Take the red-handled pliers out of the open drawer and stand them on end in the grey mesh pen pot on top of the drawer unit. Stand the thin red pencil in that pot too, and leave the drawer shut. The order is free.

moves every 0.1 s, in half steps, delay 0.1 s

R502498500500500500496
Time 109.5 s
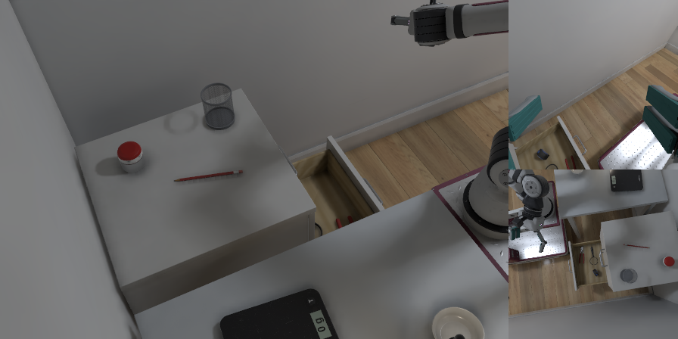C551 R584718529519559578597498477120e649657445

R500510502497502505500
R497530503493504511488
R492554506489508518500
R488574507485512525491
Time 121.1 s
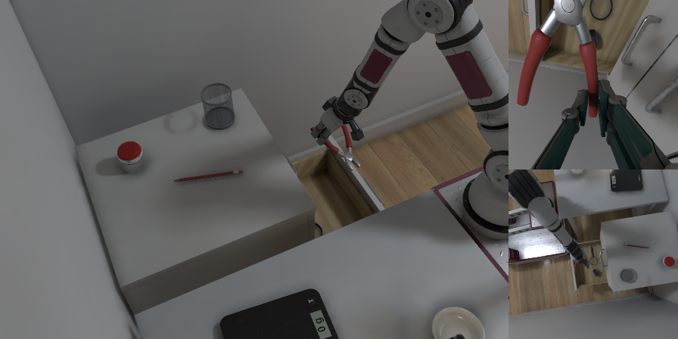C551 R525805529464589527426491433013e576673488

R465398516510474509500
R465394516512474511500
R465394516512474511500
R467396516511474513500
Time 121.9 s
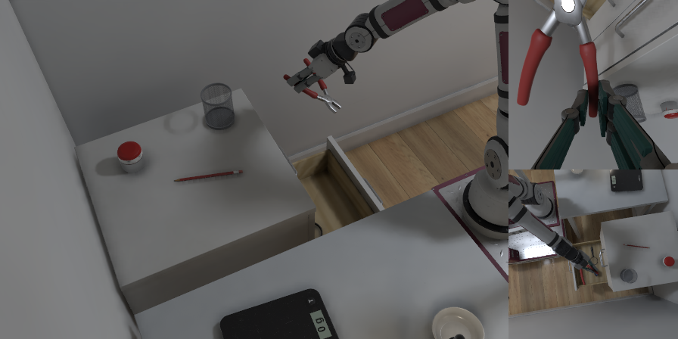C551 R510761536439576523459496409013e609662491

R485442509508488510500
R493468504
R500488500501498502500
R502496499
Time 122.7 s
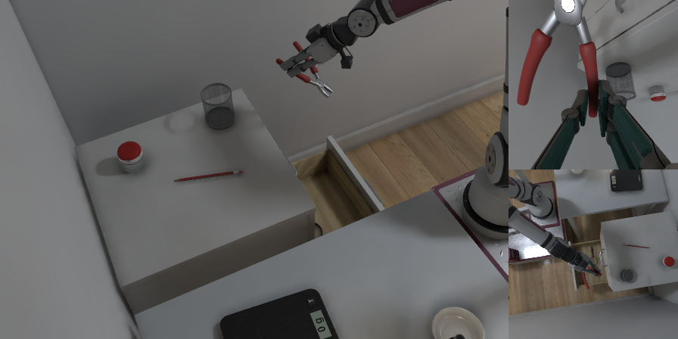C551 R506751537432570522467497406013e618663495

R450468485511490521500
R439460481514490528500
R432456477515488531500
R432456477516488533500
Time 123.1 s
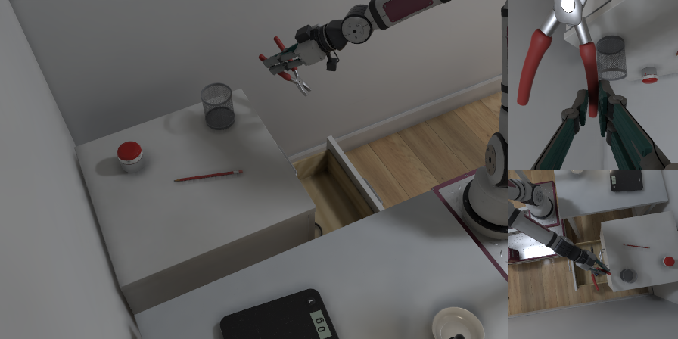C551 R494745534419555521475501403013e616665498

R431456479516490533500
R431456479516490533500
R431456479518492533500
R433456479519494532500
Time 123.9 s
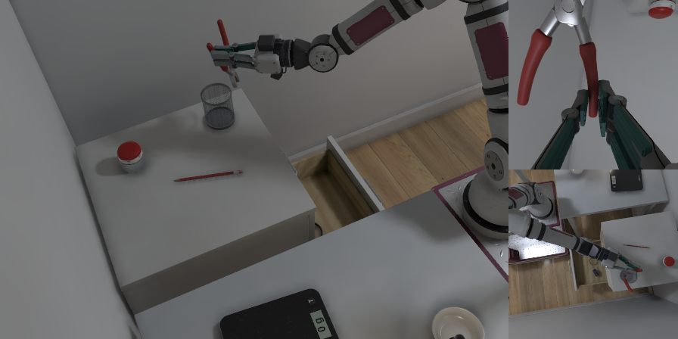C551 R463728525402506518483517403013e598676510

R475538492509498515500
R493552496
R500556498
R502556499
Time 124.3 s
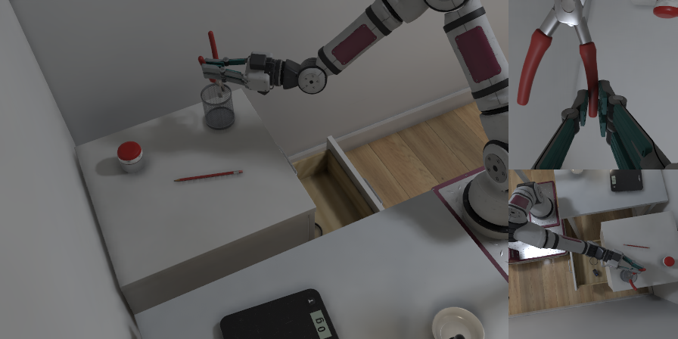C551 R458738523402496517482521404013e588686517

R504556501e481542528
R502554499
R502548499
R502538499
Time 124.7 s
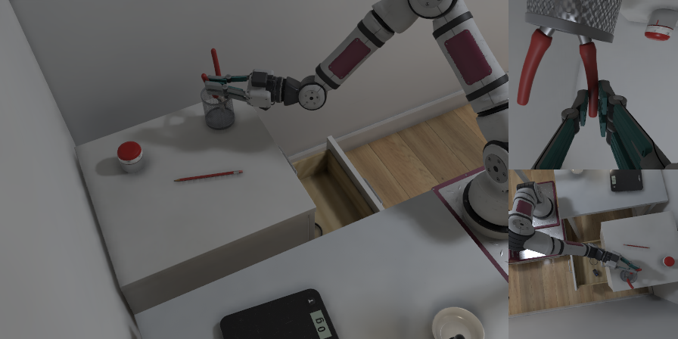C551 R458751523402496517482521404013e584694523

R502522500
hold
hold
hold
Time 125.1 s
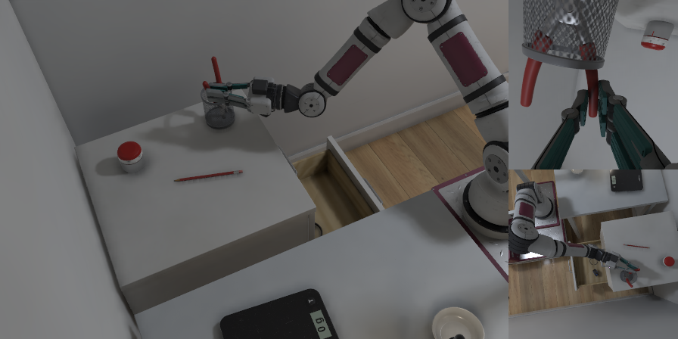C551 R458756523402497517482521404013e581698525

hold
hold
hold
R504494499
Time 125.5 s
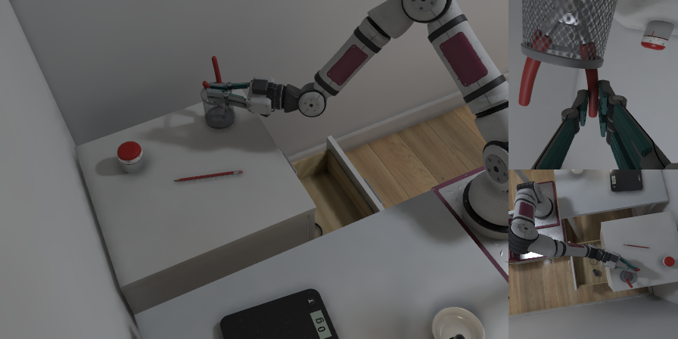C551 R458756523402497517482521404013e582698525

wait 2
R502494500
hold
R502498500
R502502499
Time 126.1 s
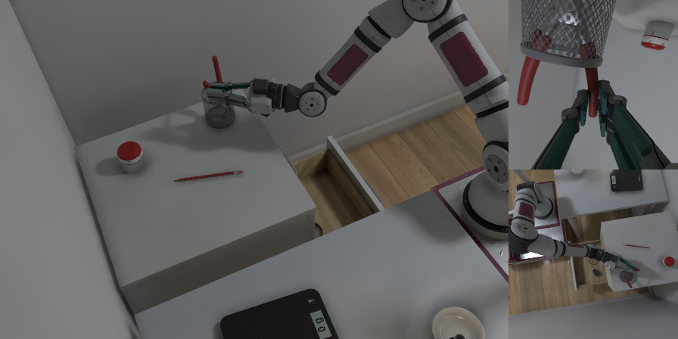C551 R458756523402497517482521404013e582698525

R502504499
R502506499
R502506499
R502504499
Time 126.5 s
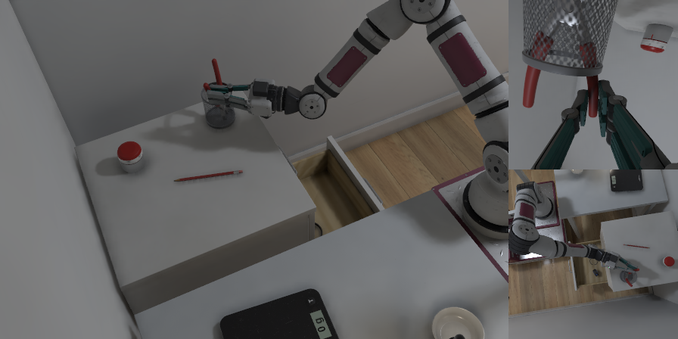C551 R458758523402497517482521404013e581699525

R502494499
hold
hold
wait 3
R502496500500500500516
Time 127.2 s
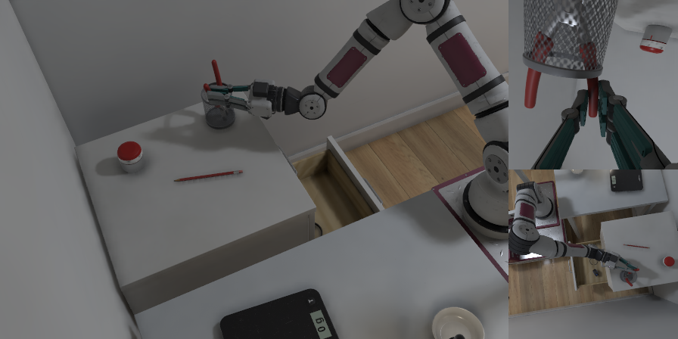C551 R458758523402497517482521404013e581700525

hold
hold
hold
hold
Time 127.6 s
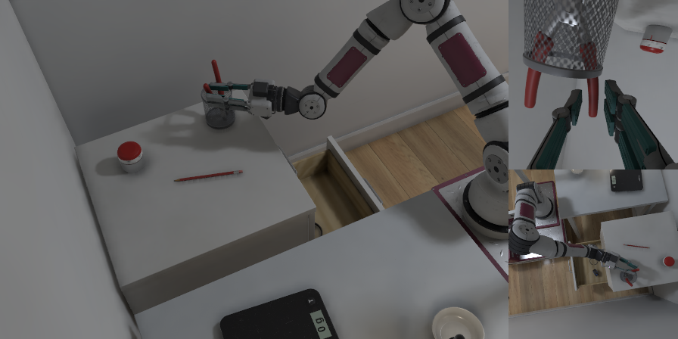C551 R458758523402497517482521404029e581700525

R519492497
R541486492
R559482486500500498500
R568484482500500494500
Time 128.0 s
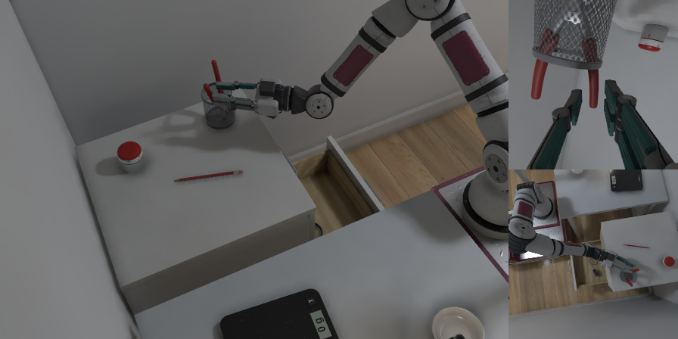C551 R464757522402497517482521404029e583697525

R555488477498500485500
R528494470496500474500
R508502467496500466500
R498506467495500464503e504448441
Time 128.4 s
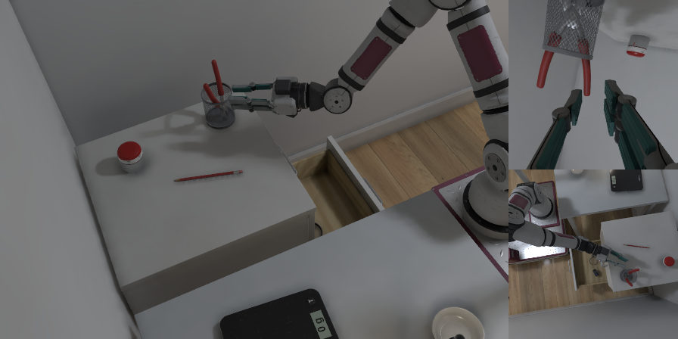C551 R473756516402512517486522403029e591685518

R493506469495500464500
R492506467495500464500
R492506467497500462500
R493506469497500462500
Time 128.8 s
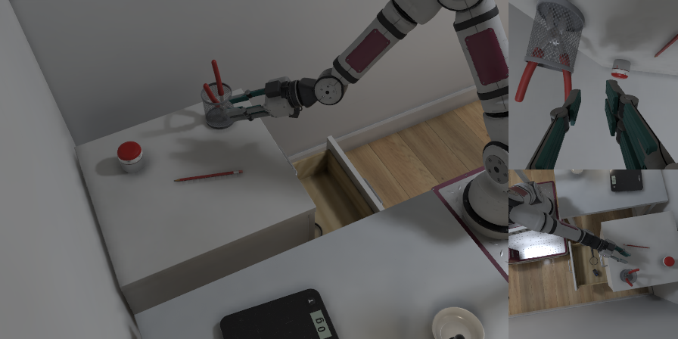C551 R471759510409539516492521403032e590675505

R493504469495500464500
R493506469495500464500
R494504467494498466500
R495502470496498468500
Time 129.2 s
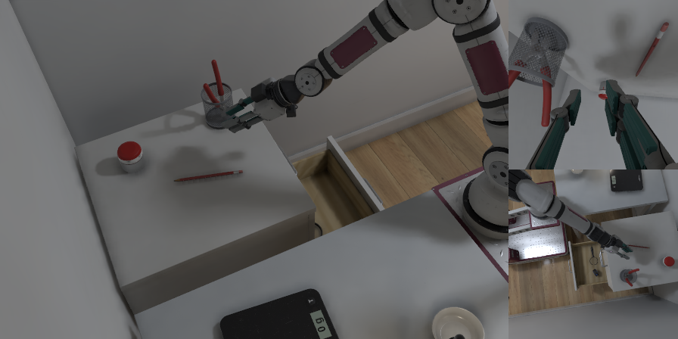C551 R469761503423563514498519402032e585668488

R496504474498500468503
R493502471496500468500
R493504471496500466500
R495508470497500462500
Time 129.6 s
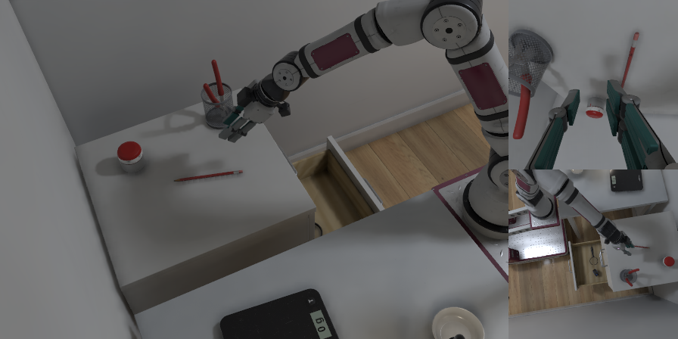C551 R467763497440579510503515401035e577667470

R495510470495500462500
R495514472495500464500
R496520474495498464500
R496530476495498464500
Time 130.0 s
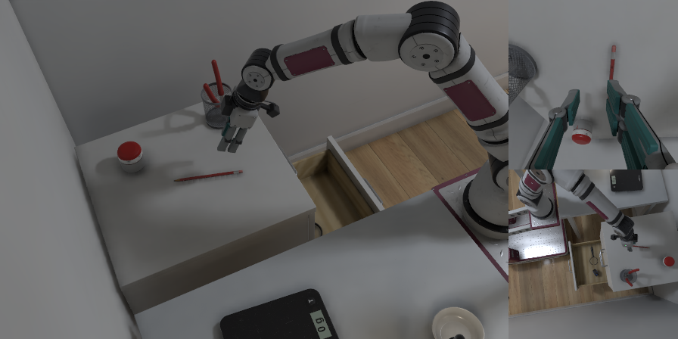C551 R466766490464593506507509401035e566673462

R497538479495500464500
R499544481494500466500
R500546485493498471500
R500546490495498480500
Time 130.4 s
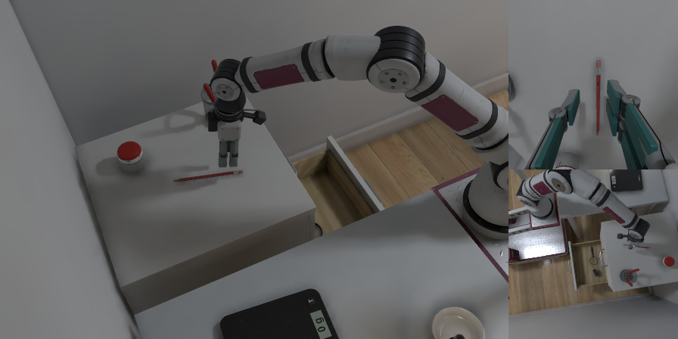C551 R465775486490600502510503401035e553685462

R501536496498500491500
R500518498
hold
hold
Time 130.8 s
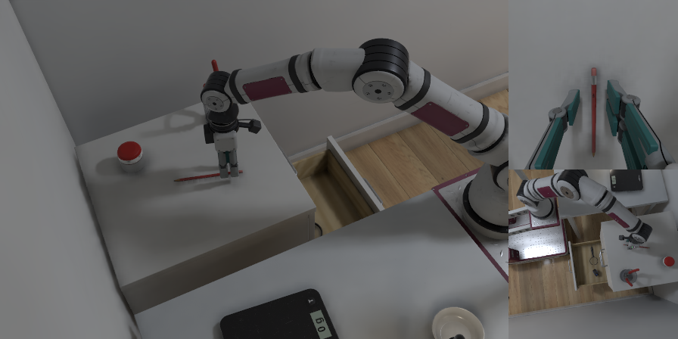C551 R464782485497600500510500401035e547692463

R502498499
R500502498
R499506498
R498508500
R500506500
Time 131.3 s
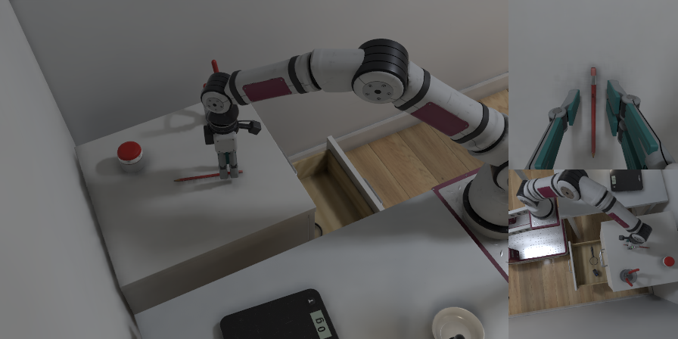C551 R464783484497600500510500401035e546692463

R502506500
R502508499
R502508499
R502506500
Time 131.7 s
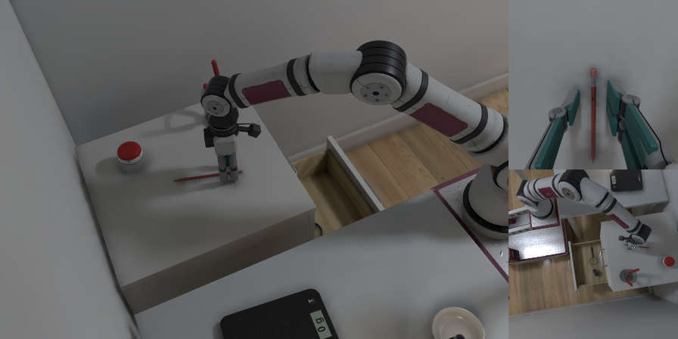C551 R464786484497600500510500401035e545693463

R500506500
R500508500
R502496500
hold
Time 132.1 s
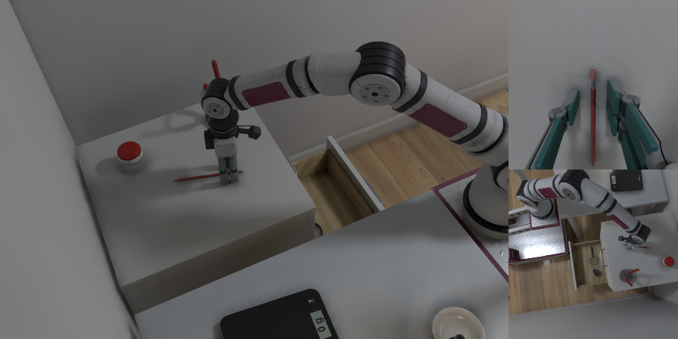C551 R464787484497600500510500401035e545694463

hold
hold
hold
hold
R500496498500500500465
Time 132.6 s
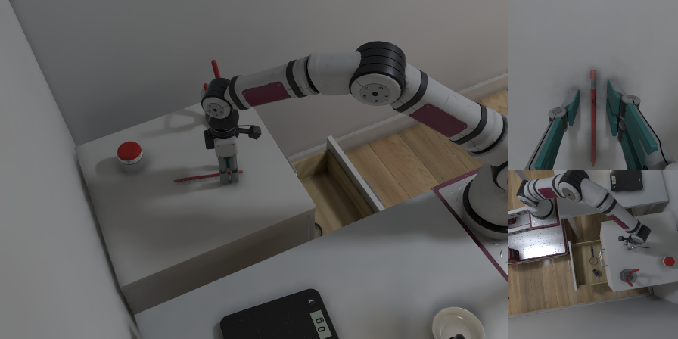C551 R464787484497600500510500401035e545694463

hold
hold
hold
hold
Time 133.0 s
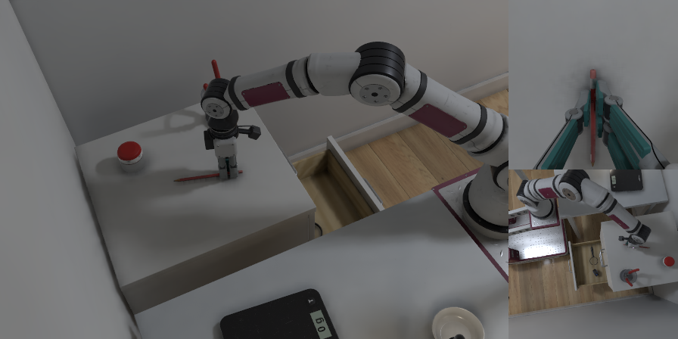C551 R464787484497600500510500401006e545694463

hold
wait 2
R502474500500502502500
R502452500500506502500
R502438500501516504500
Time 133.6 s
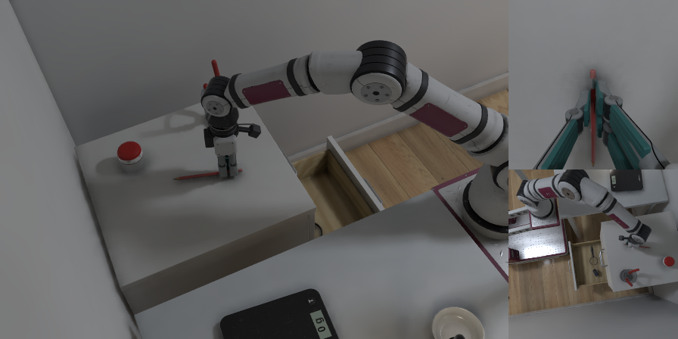C551 R464783484496600500509500400006e546693463

R500440500502526507500
R500444502501532511500
R497452503500534510500
R497460505500534510500
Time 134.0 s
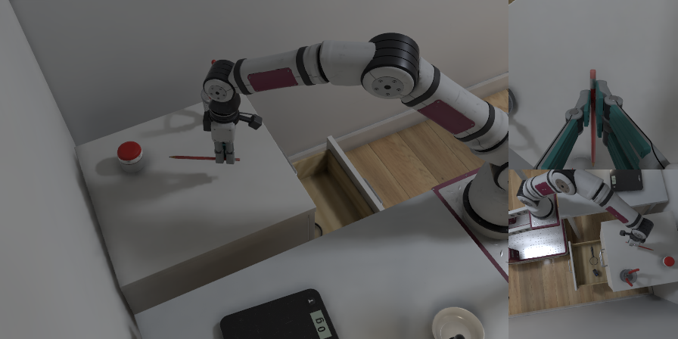C551 R464772485490600502489501401006e550687460

R495466505499534512500
R494470507499532512500
R494468507499534512500
R496470507497534512500
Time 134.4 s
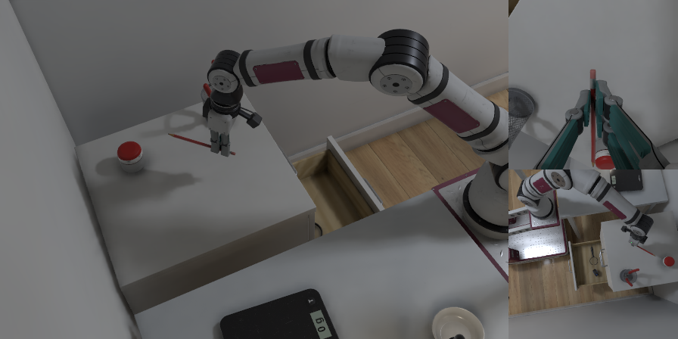C551 R462765486483598505464498407006e553684458

R495470505497532512500
R494468507497532512500
R494470507495534513500
R496470507495534513500
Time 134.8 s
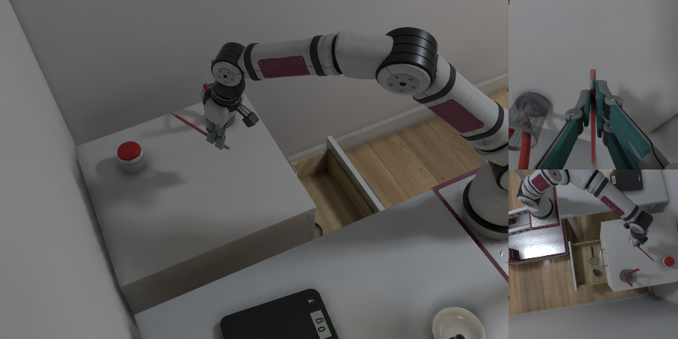C551 R460759488476597508442492419006e556681456

R494468507495532513500
R494468507493532513500
R494470507492532515500
R495470505492532515500
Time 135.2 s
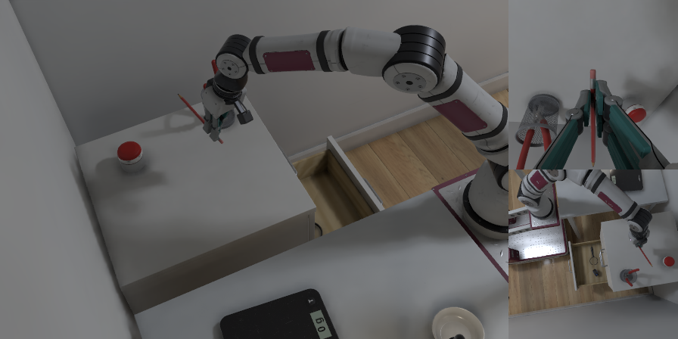C551 R459753489469594510424481437006e559678454

R496468507492532515500
R494470507492530515500
R494470507490530514500
R496468507490530514500
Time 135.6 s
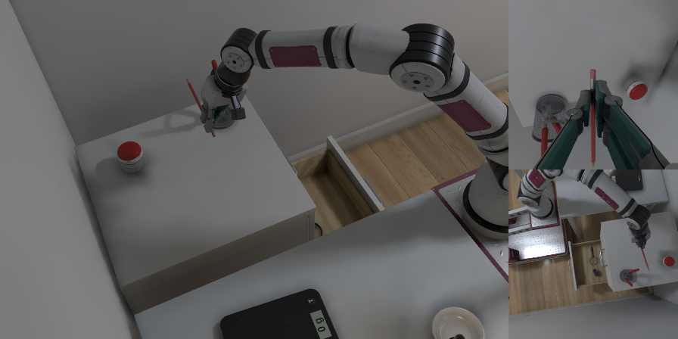C551 R457748490461591512414469458006e561676452

R496468507490530514500
R495470505488530516500
R494470507488530516500
R494468507488530516500
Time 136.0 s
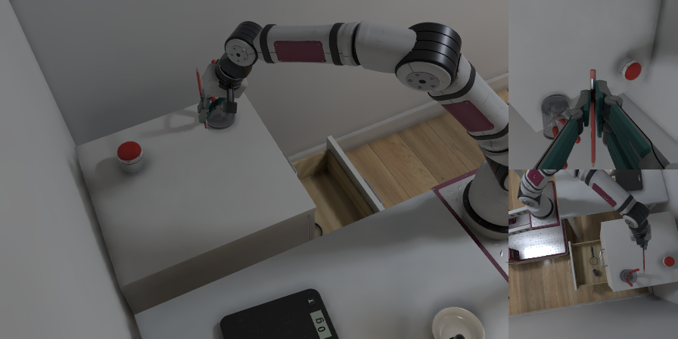C551 R456742492454588515411457482006e564674450

R494468507488530516500
R496470507488528516500
R497472505488526516500
R497478503489520512500
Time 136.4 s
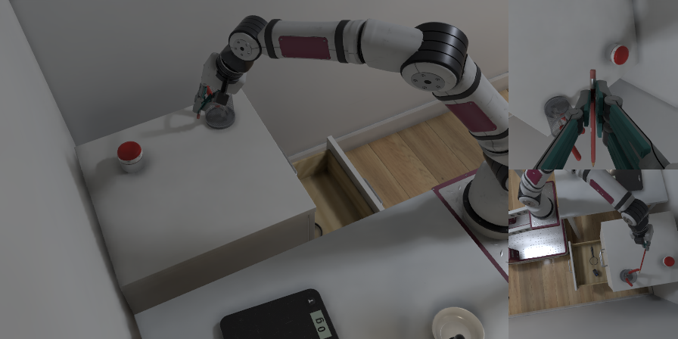C551 R454736493448584517416446506006e566673448

R499484504492512506500
R500488502497506503500
R500492500500502502500
hold
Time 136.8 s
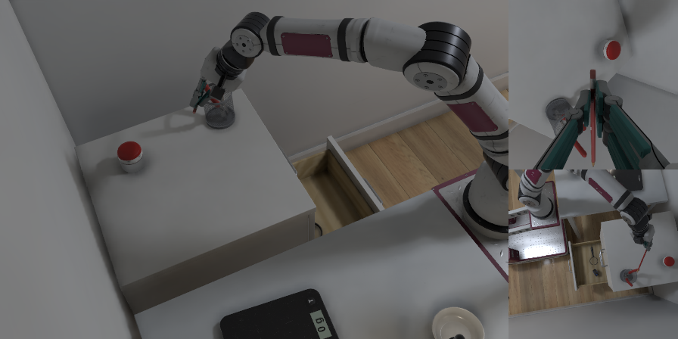C551 R453733494446582518419443516006e567672448

hold
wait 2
R502496507497506505500
R505494514493512511500
R505490520488516516500
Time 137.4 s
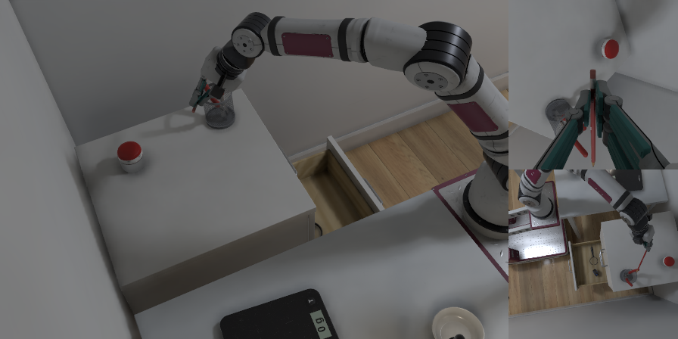C551 R453733495444581518421441519006e567672448

R504488524484520521500
R503488528484522523500
R503488528482522522500
R503488528482520522500
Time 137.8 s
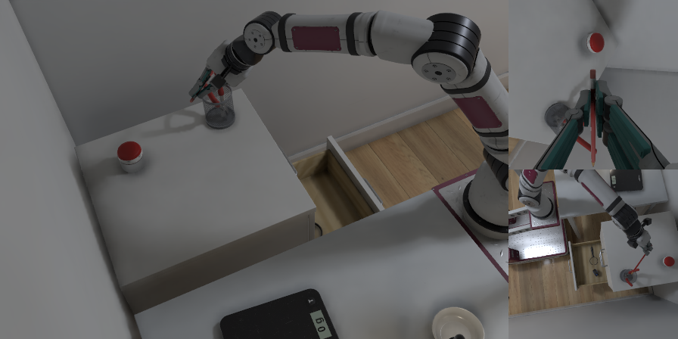C551 R454732500435574519435434538006e570670449

R504488526482520524500
R503488528480520524500
R504488526478518523500
R504488526478518523500
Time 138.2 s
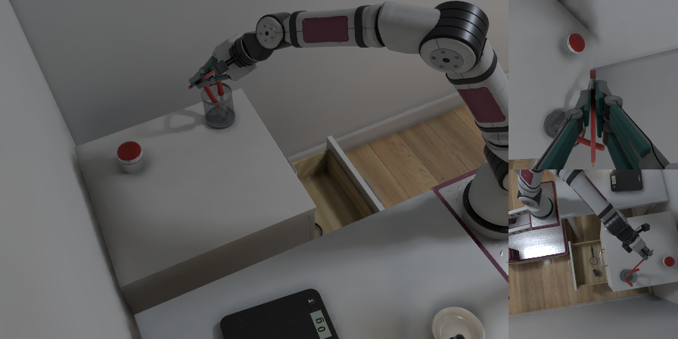C551 R454730506426564519455431557006e574667454

R503486528480518524500
R503488528478516523500
R504488526478514523500
R504486526478514521500
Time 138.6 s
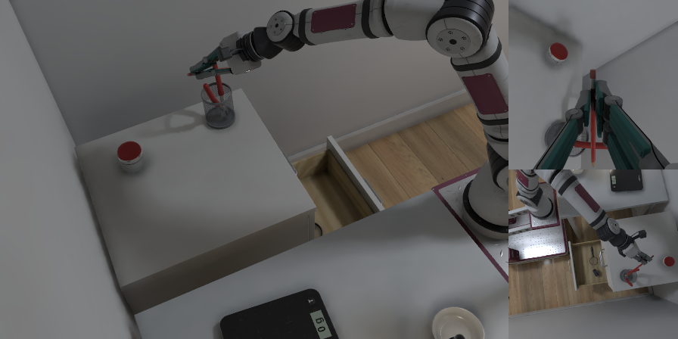C551 R455728512418554520475436573006e578665462

R504488524479512519500e515498541
R504488524479510519500e508500525
R504488524478510521500
R504486526476512523500
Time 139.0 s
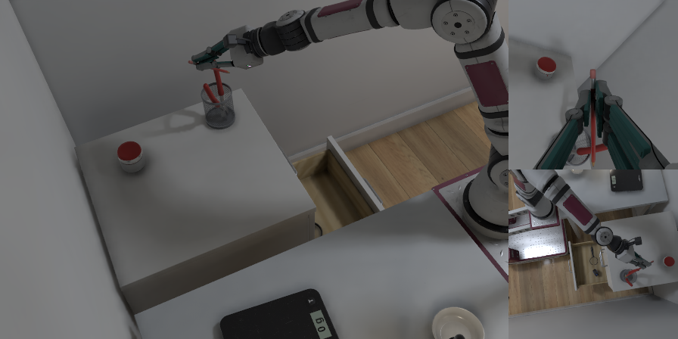C551 R455727517413545520491446584006e582665470

R503486528473512524500
R503486528473510524500
R503486528473510524500
R505488528474508522500
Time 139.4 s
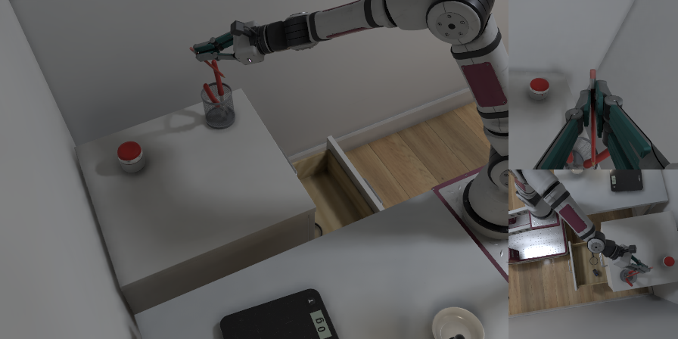C551 R456725523408533520507464593006e580666471

R505488528473508524500
R505486528473506524500
R505488528474506522500
R504504524476504521500
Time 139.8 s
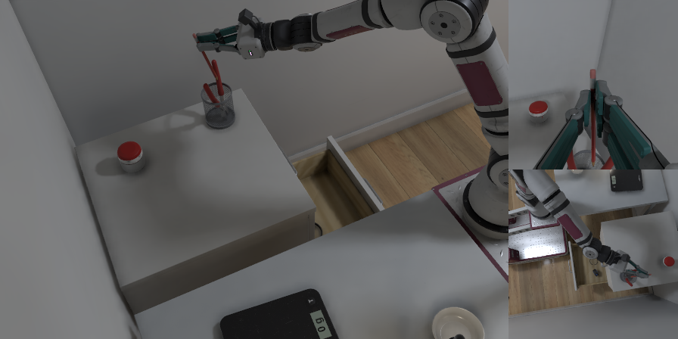C551 R456723530404520520517486597006e579667474

R502530517482502516500
R503550513487502511500
R503554505
R502554499
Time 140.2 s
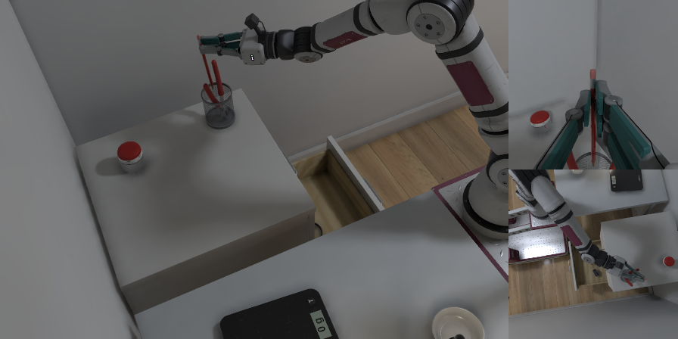C551 R457731533403512520520500598006e574671478

R502554499
R502554500
R502556500
R502552499
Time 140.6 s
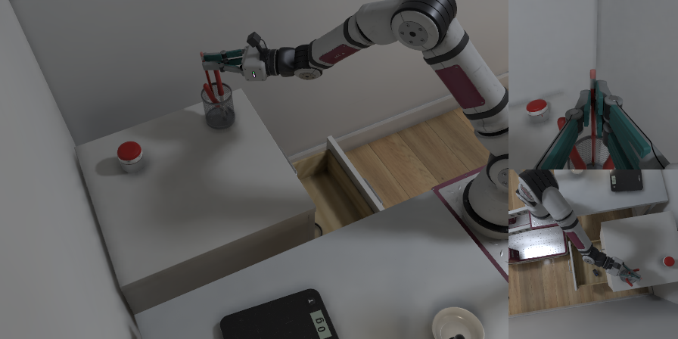C551 R457744533403512520520500598006e568676480

R502544499
R502534500
R502524500
R502512500
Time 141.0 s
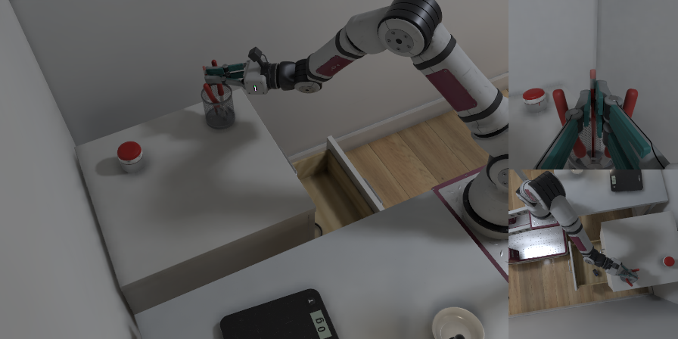C551 R457754533403512520520500598006e562681482

hold
hold
hold
R502496499500500500511
hold
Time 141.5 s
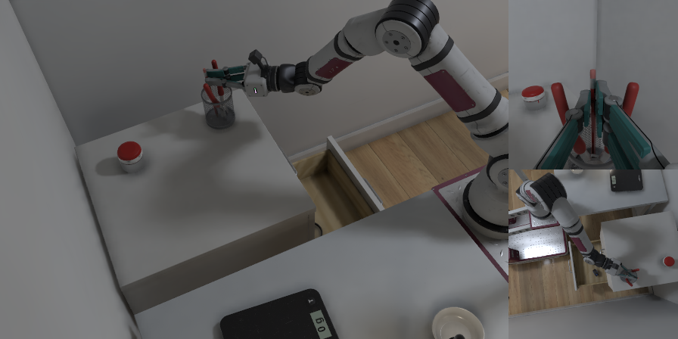C551 R457755533403512520520500598006e561682483

hold
hold
R513490497
R534482494
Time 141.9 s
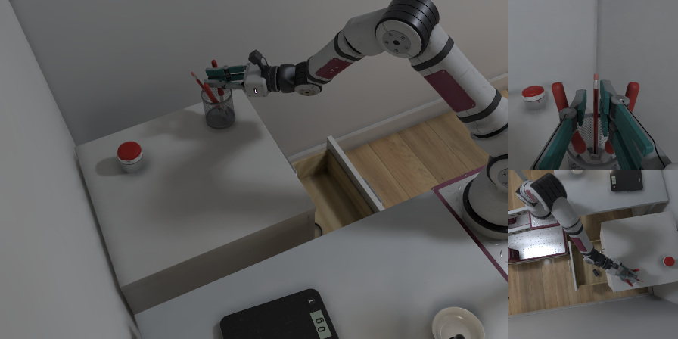C551 R457755533403512520520500598017e561682483

R554478491
R565476487
R573484487498500493500
R579498491497500487500
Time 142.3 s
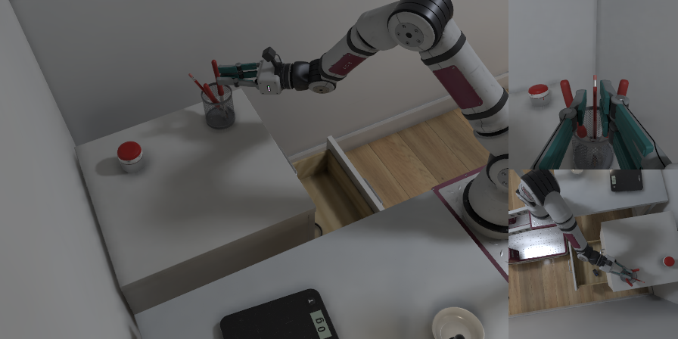C551 R467752531403512520520500598017e568676481

R584518494497502481500
R587540497497504472500
R587552497496506466497
R589560500494506466500
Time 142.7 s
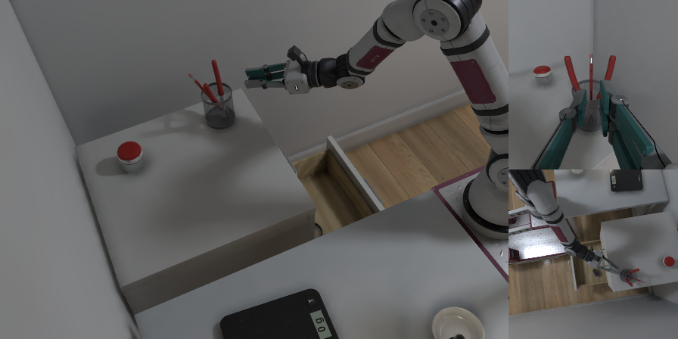C551 R485756529406527522522499598017e578669478

R587562499494506466496
R586566501497506464500
R584568502499506465500
R581572504498506467500
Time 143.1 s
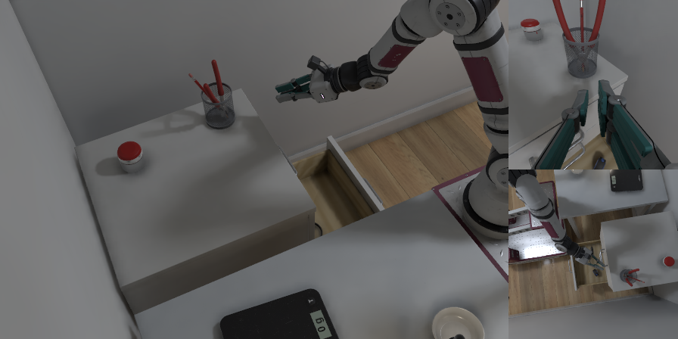C551 R504770529417550525526496596013e584665476

R577572505498506468500
R577574505498504468500
R575576506500504469497e479516519
R572578508501504471500e467524523
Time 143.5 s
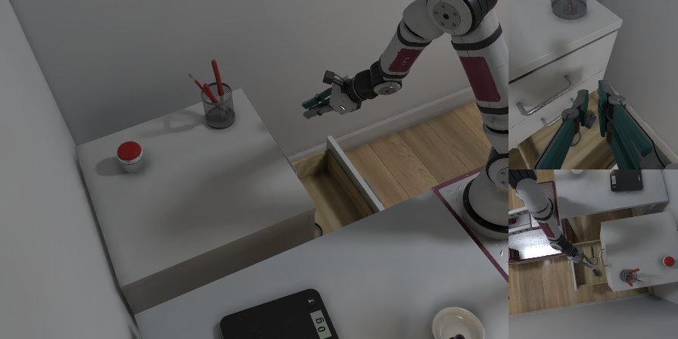C551 R521787530433569526528491596013e582666478

R566580508500504473500e457532524
R564584510500502475500e448542526
R563584512500500477500e443552531
R559584511500498482500e441560537
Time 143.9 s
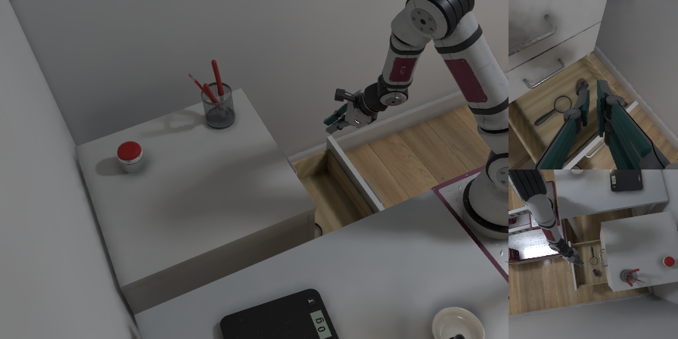C551 R536805531449581528528485595009e573673484

R559586513500498484500
R554588514498496485503
R554588516497494487503
R554588514496494491500
